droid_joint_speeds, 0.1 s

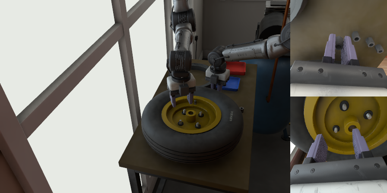R joints -5 -7 -11 97 -8 -93 -19, 361 -120 177, 0 0 -100, -49 87 0, 54. L joints 25 8 -117 84 20 -67 96, 94 -20 63, 0 0 -100, 24 97 0, 16. Torso joints 656. Camera 1198 94 837, -74 -32 -59, -33 94 -10

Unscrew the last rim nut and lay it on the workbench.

[0.01, 0.07, -0.25, -0.21, 0.08, 0.20, -0.33, 0.43, -0.11, -0.11, 0.00, -0.38, -0.01, 0.23, -0.07, 1.00, -0.008]
